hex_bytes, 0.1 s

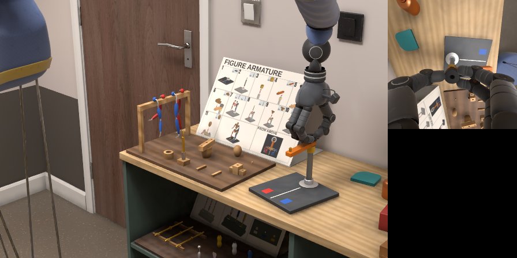R 330 666 1670, 0 100 0, -82 0 -58, 22, tips 0 -25 159, 15 19 159, -15 20 159. Base. Camera 825, 0 35 94, 100 1 0

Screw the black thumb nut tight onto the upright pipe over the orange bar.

8008008008077FCA62F3D800800800800800800800800800800800800
